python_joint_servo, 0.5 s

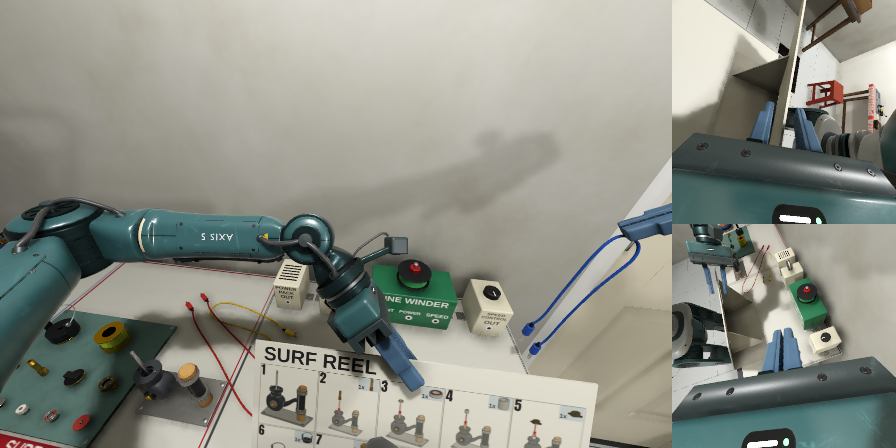R joints -25 118 19 84 -15 76 -86, 458 -346 389, 13 74 -66, 99 -17 0, 2. L joints 84 33 -89 117 -62 51 -6, 297 -54 255, -36 -67 -65, -87 -1 50, 29. Torso joints 445. Base. Camera 117 13 591, 82 12 -56, 15 -99 0
right.servo_j([-0.439, 2.056, 0.330, 1.470, -0.268, 1.328, -1.493])
right.gripper.move(0.002)
left.servo_j([1.469, 0.575, -1.560, 2.038, -1.079, 0.894, -0.107])
left.gripper.move(0.029)
torso.move(0.445)
base.move(0.000, 0.000, 0.000)

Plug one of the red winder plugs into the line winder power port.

right.servo_j([-0.520, 2.114, 0.388, 1.498, -0.231, 1.244, -1.480])
right.gripper.move(0.000)
left.servo_j([1.557, 0.617, -1.503, 2.004, -1.002, 0.983, -0.084])
